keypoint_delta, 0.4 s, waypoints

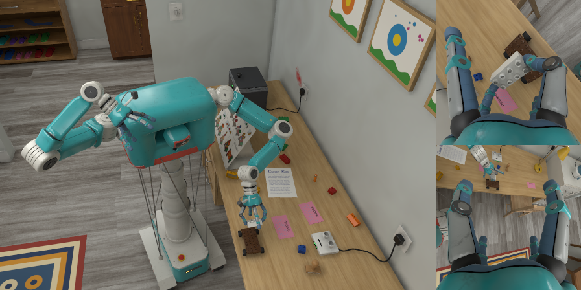R -261 803 960, 71 67 -22, -43 16 -89, 126, tips 0 -73 123, 72 0 123, 0 72 123, -72 0 123. L 169 1273 934, 15 82 -56, -98 5 -18, 56, tips 0 38 123, 85 0 117, 0 -32 122, -85 0 117. Base. Camera 1412, 1 67 75, 100 -1 0

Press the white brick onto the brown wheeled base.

R500500500 L505519469497528562468532555t500464482i500500500m500547467r500500500 B500500501
